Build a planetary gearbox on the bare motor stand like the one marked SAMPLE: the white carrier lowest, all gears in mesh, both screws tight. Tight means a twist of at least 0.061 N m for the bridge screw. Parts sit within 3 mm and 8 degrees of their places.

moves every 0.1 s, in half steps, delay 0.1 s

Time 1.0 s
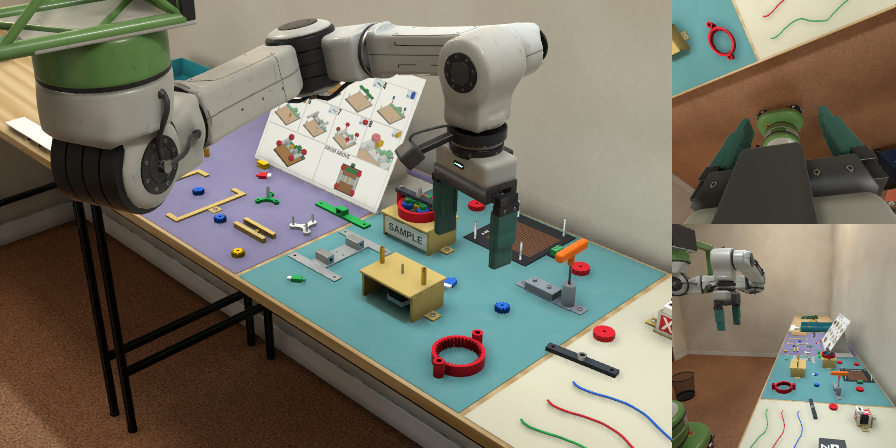C528 R538646505500600500554500416094e486604567

hold
B501501500
B504503501
B509507503
B513511505
B517514506
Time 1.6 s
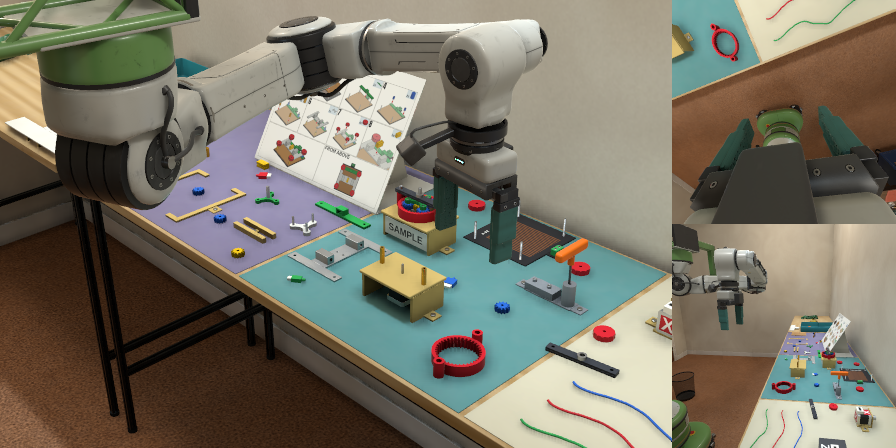C528 R539646511500600500554500416094e486604572

B521516506
B524519507
R500500500 B527522509
B530524510
B533526510
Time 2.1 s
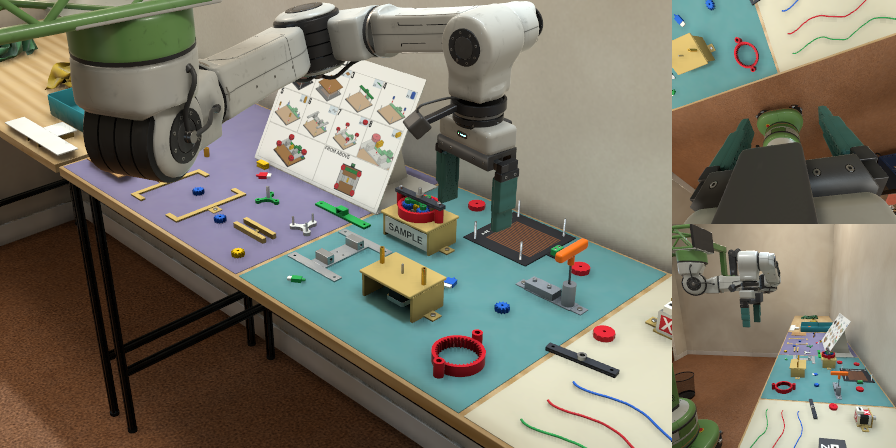C528 R541646530500600500557500418094e488604588

B534528511
B535529512
B536529512
B537529512
B537530512
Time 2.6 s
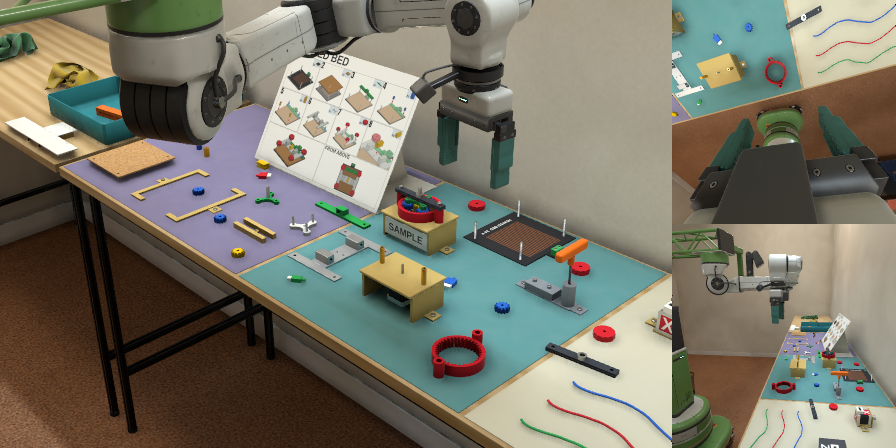C528 R546646565500600500561500420094e489604622

B536529512
B534528511
B533527510
B531525510
B528522509
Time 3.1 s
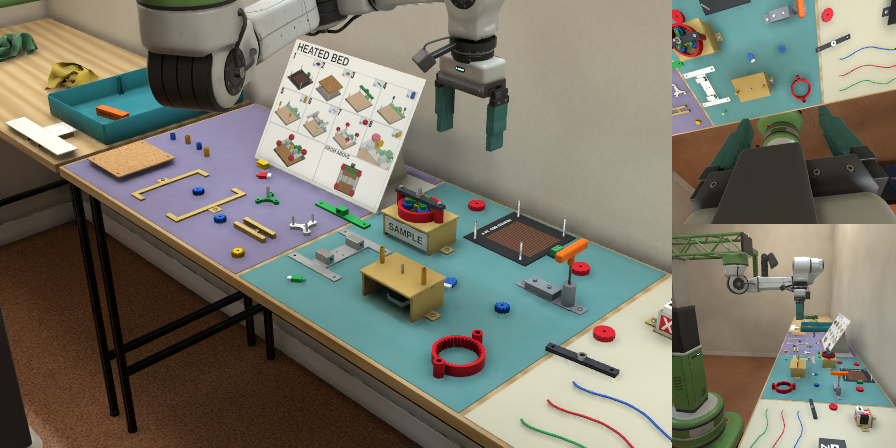C528 R548646593500600500564500423094e489604646

B525520508
B522518507
B518514506
B514511505
B510508503
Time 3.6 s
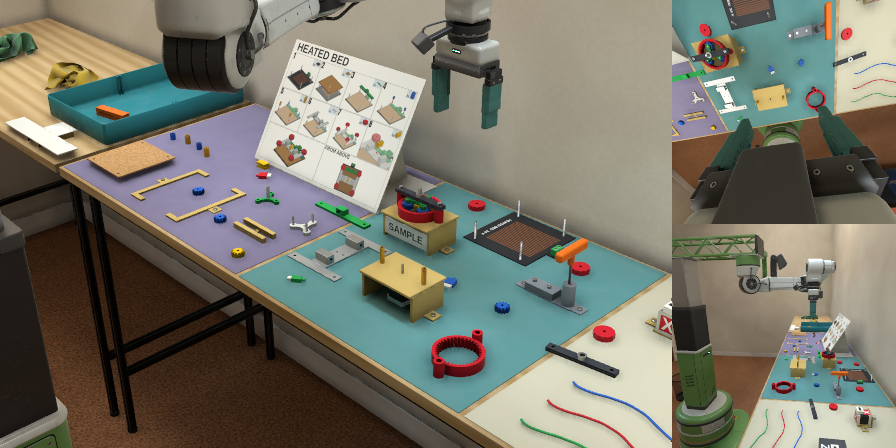C528 R549646613500600500566500425094e488604665

B505505502
hold
hold
hold
hold
hold
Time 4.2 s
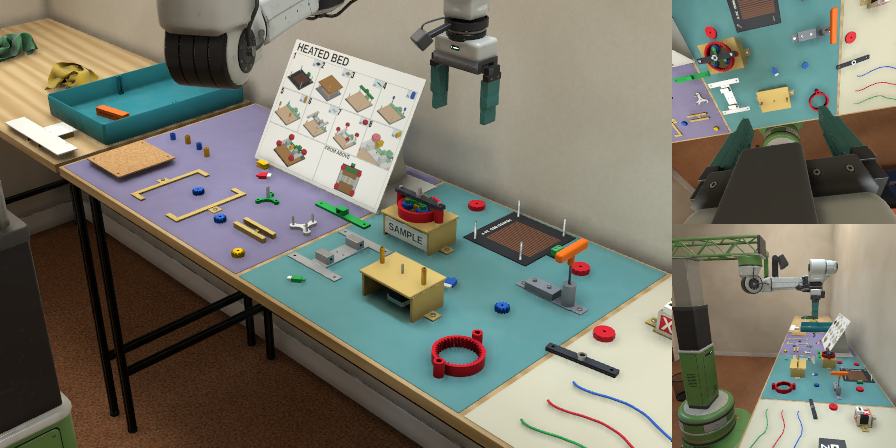C528 R548646616500600500566500425094e488604670

R500502500
R500512500e500512500
R500528500e500528500
R499542499e500542500
R499550499e500548500
R500548500e500546500
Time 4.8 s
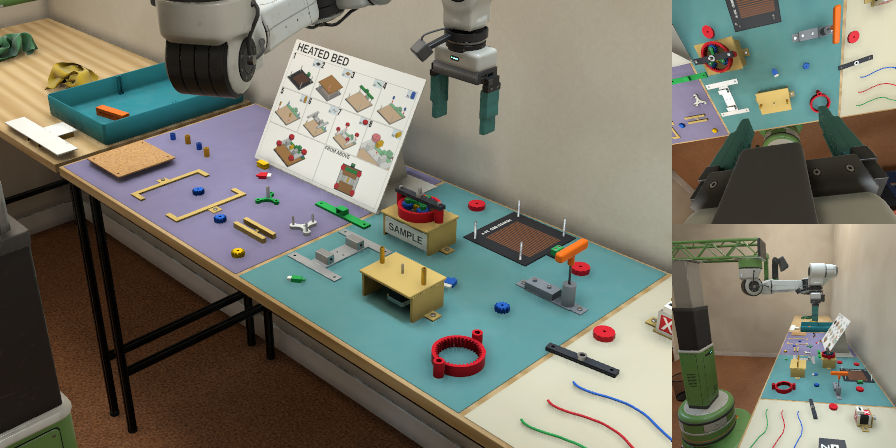C528 R548652616500600500566500425094e488609670

R500542500e500544500
R500540500e500542500
R500538500e500540500
R500536500e500536500
R500532500e500534500
